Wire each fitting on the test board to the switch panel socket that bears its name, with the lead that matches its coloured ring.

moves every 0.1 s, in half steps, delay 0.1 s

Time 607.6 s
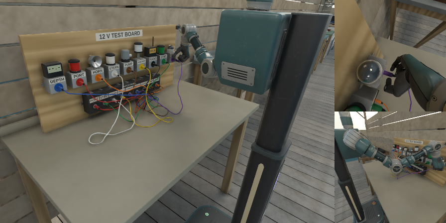C528 R511587601440579492557550565012t517527607i518566608m506544570r490541561l478540556e558573519

R552462477503502500500t499493500r500500502
R572456458507504499500e541532489
R581462437513504500500
R583470425516504500500
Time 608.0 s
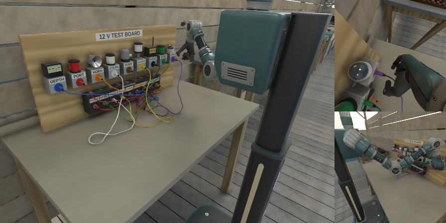C528 R521580597440580495558548565023t517520607i517573608m506544574r490540566l479539559e562576518

R578476421517504499500
R572480427516506500500
R564482433516504500500e488538442
R562484434516504500500e435530429
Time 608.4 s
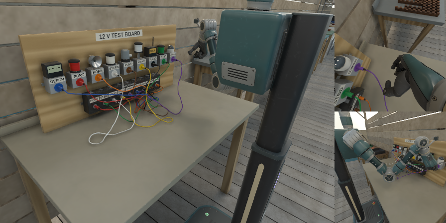C528 R538575583440579507561540568024t517520607i517573608m506544574r490540566l479539559e573588509

R560486434514504498500e431520430
R550490445512504498500e457512450
R537492461507502499500e480508470
R522496479e491504486
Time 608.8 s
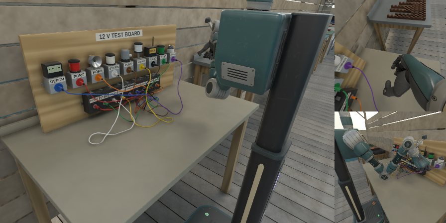C528 R550571571440578517563533571024t516520607i517574608m506544574r490540566l479539559e562593496

R506498492502500499500e497500497
hold
hold
hold
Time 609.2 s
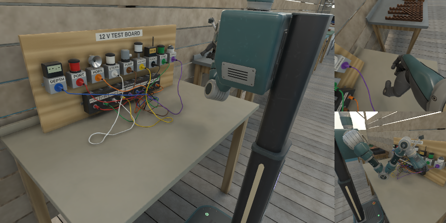C528 R553571568440578518563532571024t516520607i517574608m506544574r490540566l479539559e561593494

hold
hold
hold
hold
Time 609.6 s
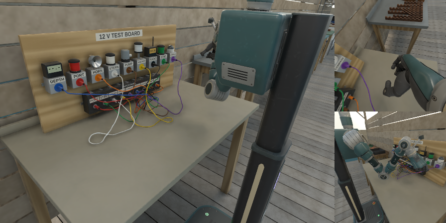C528 R553571568440578518563532571024t516520607i517574608m506544574r490540566l479539559e561593494

hold
hold
hold
hold
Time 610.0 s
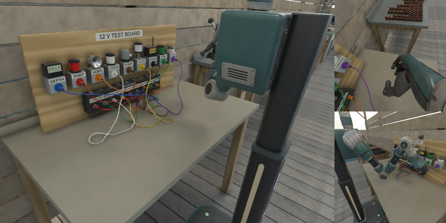C528 R553571568440578518563532571024t516520607i517574608m506544574r490540566l479539559e561593494

done
